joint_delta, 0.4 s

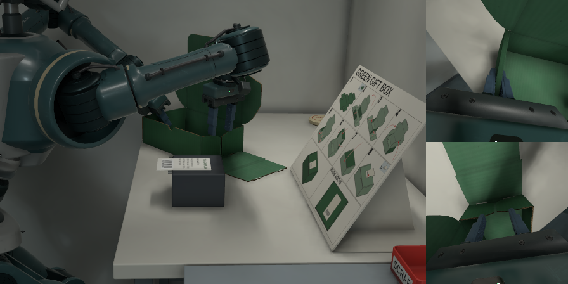R joints 109 30 -109 88 -69 77 -38, 505 -117 82, 0 10 -99, -100 -2 0, 51. L joints 116 28 -126 115 -118 60 -83, 508 112 46, 58 2 -82, 0 -100 -2, 9. Torso joints 248. Base. Camera -474 -1098 487, 66 68 -30, 72 -69 2

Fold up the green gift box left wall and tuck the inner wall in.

R492499494500493492501501 L491503488528396527579495
